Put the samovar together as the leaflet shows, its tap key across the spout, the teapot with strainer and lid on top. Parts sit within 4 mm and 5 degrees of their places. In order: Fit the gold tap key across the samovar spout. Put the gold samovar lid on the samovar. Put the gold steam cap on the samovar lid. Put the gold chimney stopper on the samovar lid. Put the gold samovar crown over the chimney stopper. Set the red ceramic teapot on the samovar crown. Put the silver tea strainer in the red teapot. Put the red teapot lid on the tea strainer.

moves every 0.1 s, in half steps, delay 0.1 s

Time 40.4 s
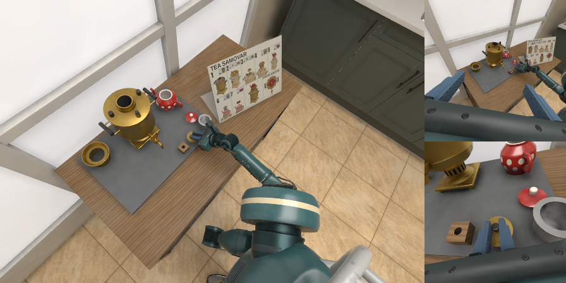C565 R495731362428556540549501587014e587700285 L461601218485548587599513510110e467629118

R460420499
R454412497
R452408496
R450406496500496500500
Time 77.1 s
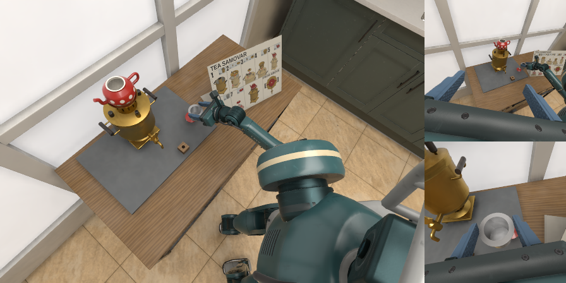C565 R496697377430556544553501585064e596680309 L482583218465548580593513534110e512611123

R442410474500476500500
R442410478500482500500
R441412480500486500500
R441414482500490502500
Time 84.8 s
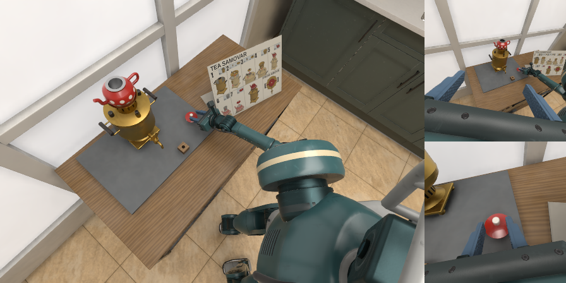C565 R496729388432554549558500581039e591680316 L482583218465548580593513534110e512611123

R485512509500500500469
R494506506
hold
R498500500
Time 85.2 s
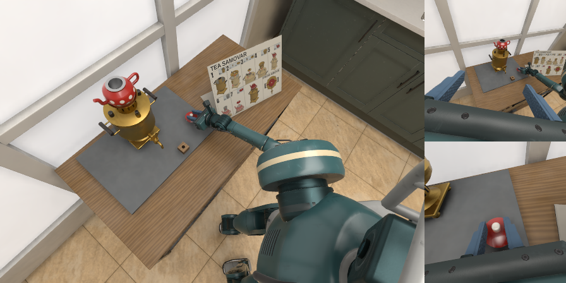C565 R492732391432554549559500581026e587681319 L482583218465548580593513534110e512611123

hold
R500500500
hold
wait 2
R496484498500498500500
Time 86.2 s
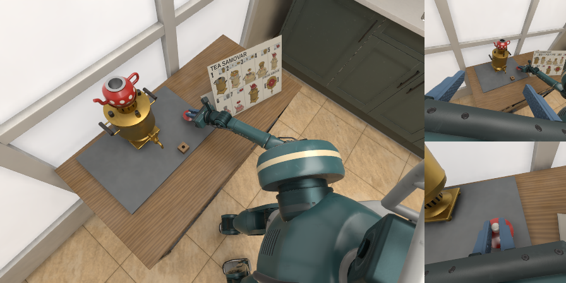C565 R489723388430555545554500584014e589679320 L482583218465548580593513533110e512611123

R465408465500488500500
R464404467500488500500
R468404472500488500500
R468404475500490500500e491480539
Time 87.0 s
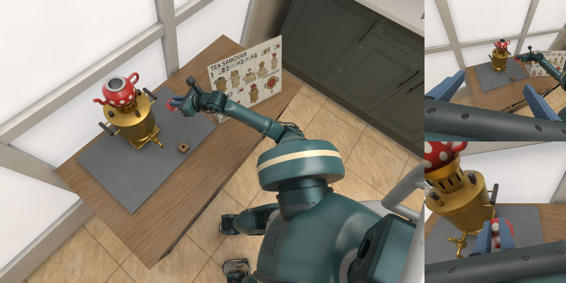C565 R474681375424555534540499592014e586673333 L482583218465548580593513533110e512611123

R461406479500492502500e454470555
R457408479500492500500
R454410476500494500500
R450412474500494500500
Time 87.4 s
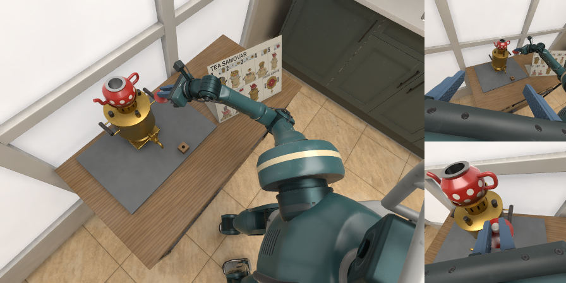C565 R466660370422555529535499594014e576667345 L482583218465548580593513534110e512611123

R446414474500494500500
R444422474500494502500
R444432476500494502500
R451450482500494500500e457438535
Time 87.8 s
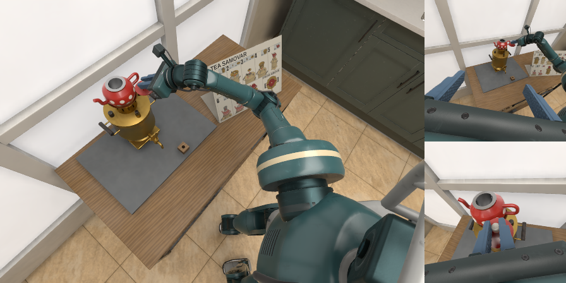C565 R454642364420555526531500595014e561656356 L482583218465548580593513534110e512611123

R463470489
R480488496
hold
hold
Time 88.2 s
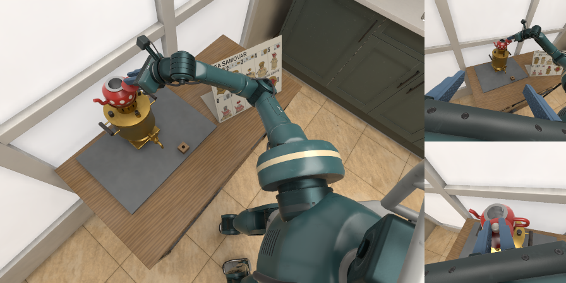C565 R447636363420555524529499596014e554646361 L482583218465548580593513534110e512611123

hold
R482500503
R463500509
R449500514500498502500
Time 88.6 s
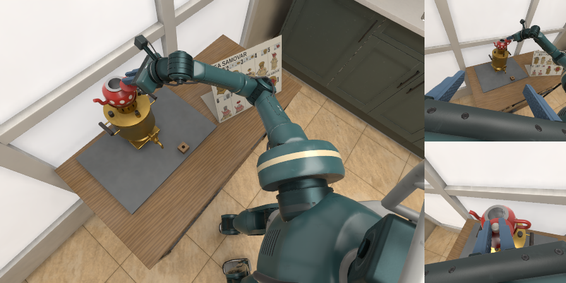C565 R444636363420555524529499596014e553645362 L482583218465548580593513534110e512611123

R443500516
R453500514
R467504510e485458509
R482510505
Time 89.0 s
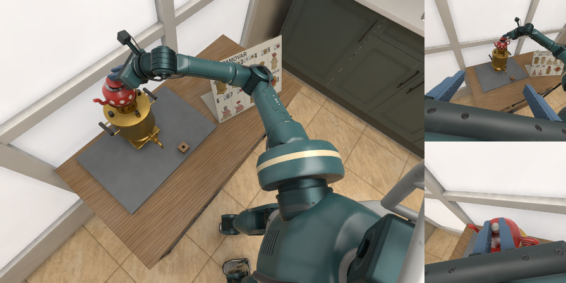C565 R434636366419554524528500596014e548635364 L482583218465548580593513534110e512611123

R494512502
R498516502
R500516500
R500516500
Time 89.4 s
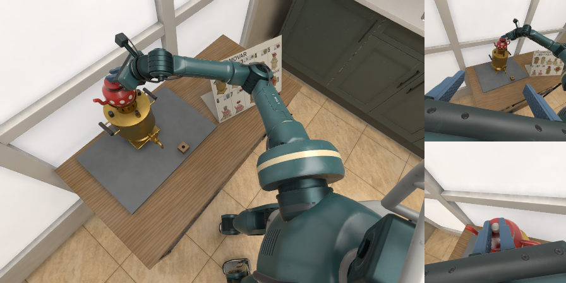C565 R432639367419554524528500596014e547633365 L482583218465548580593513533110e512611123

R500512500
R500508500
hold
hold
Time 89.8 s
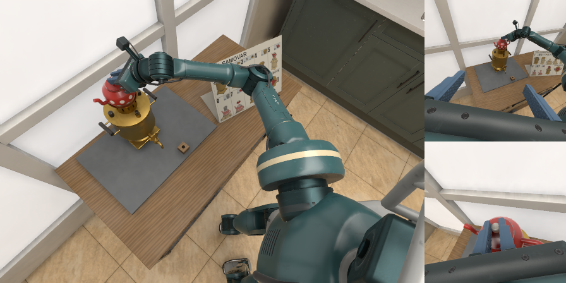C565 R432642367419554524528500596014e547634364 L482583218465548580593513533110e512611123

hold
R500498502
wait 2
R500500502
hold
R500502500
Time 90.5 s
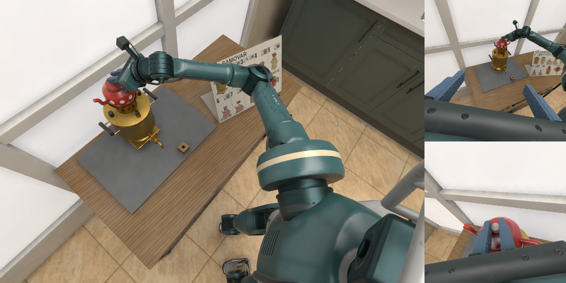C565 R432641367419554524528500596014e547634364 L482583218465548580593513534110e512611123

hold
hold
R500500500500500500517
hold
hold
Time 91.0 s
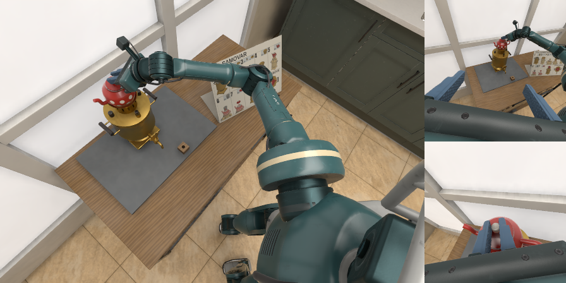C565 R432642367419554524528500596024e547634364 L482583218465548580593513533110e512611123

hold
R502498498
R514490495
R533480490
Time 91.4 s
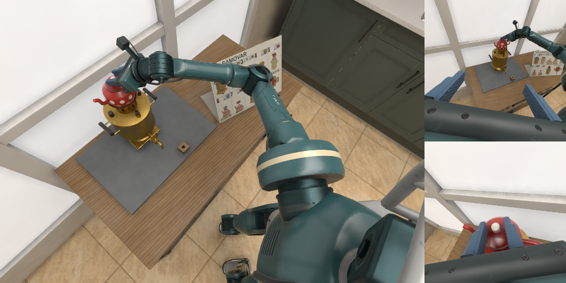C565 R432641367419554524528500596031e548635364 L482583218465548580593513533110e512611123

R555470484
R574464480500500500540
R588468477500500500540
R590474475500500500540
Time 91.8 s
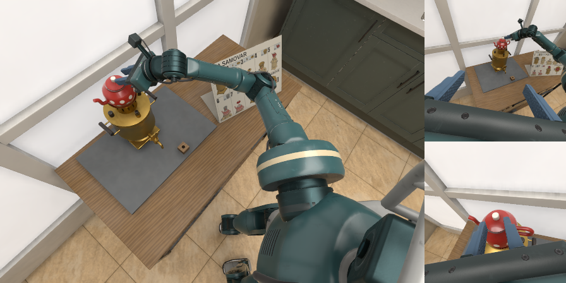C565 R443635364419554524528500596032e553642363 L482583218465548580593513533110e512611123

R574486480500500498540
R549494486500500498540
R525498494500500500540
R506500498500500500540
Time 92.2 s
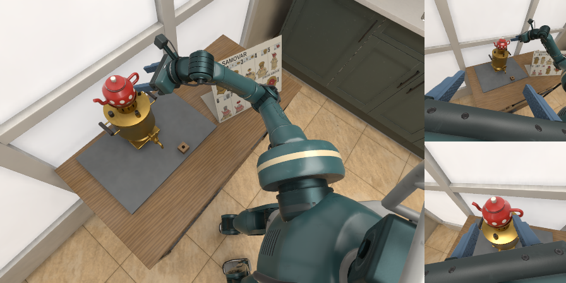C565 R459632359419554523528500596068e559652358 L482583218465548580593513533110e512611123

R500500500500500498533
hold
hold
hold
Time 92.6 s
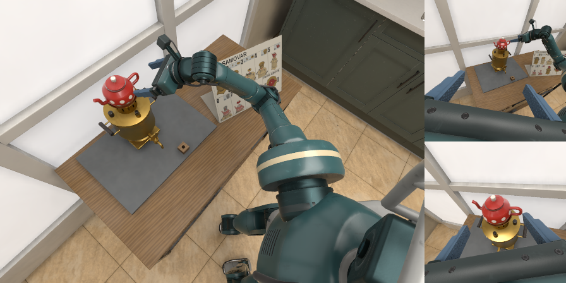C565 R460632359420555523528499596104e560652358 L482583218465548580593513533110e512611123

hold
hold
hold
hold
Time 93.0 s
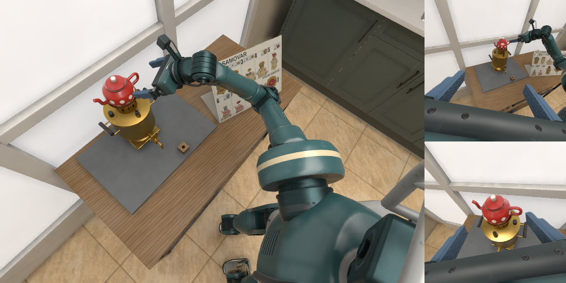C565 R460632359420555523528500596110e560652358 L482583218465548580593513533110e512611123

hold
hold
hold
hold
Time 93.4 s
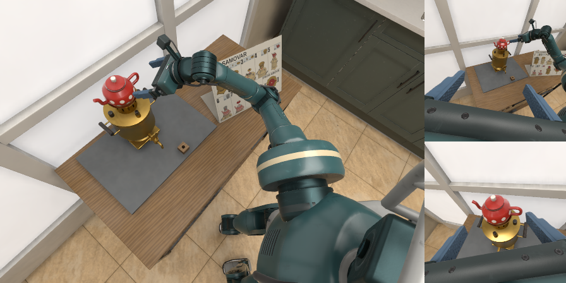C565 R460632359420555523528500596110e560652358 L482583218465548580593513533110e512611123

done
